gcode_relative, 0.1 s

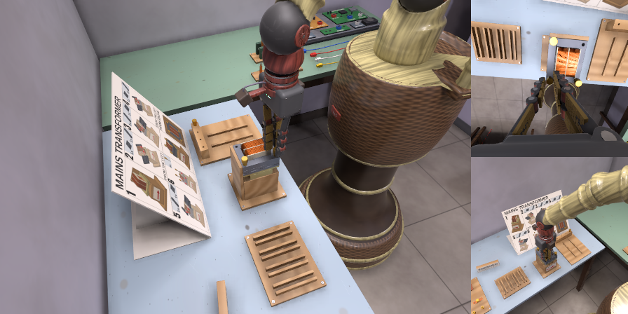R 495 240 182, 0 -1 -100, 23 -97 1, 17. Base. Camera 669 705 680, -11 -67 -73, -97 22 -6

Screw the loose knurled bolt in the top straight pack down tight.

G91 G1 X0.0 Y0.0 Z0.0 A0.0 B0.0 C0.3 S7.7
